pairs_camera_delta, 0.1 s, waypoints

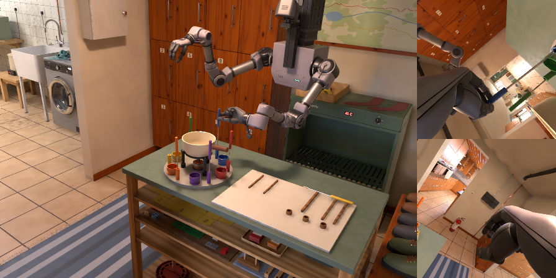R -187 -455 2059, -37 93 8, -56 -15 -81, 30, tips 15 25 125, 22 69 125, 5 70 125, -11 40 66, -27 38 59. L 60 -111 1900, -100 -2 -4, 3 37 -93, 7, tips 15 -35 124, 21 -58 125, 5 -57 125, -12 -43 56, -28 -40 51. Base. Camera 931, 3 -91 -41

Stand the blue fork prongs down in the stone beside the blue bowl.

R: position x=+0 y=+1 z=+0 thumb thumb_x=+0 thumb_y=+0 thumb_z=+0 index index_x=+0 index_y=+0 index_z=+0 ring ring_x=+0 ring_y=+1 ring_z=-1 little little_x=+0 little_y=+0 little_z=+0 | L: position x=+0 y=+0 z=+0 grip=-7 thumb thumb_x=+2 thumb_y=-17 thumb_z=-6 index index_x=-1 index_y=+10 index_z=-4 middle middle_x=+0 middle_y=+8 middle_z=-4 ring ring_x=+0 ring_y=+0 ring_z=+0 little little_x=+0 little_y=+0 little_z=+0 | base forward=+0 left=+0 turn_left=+0.0
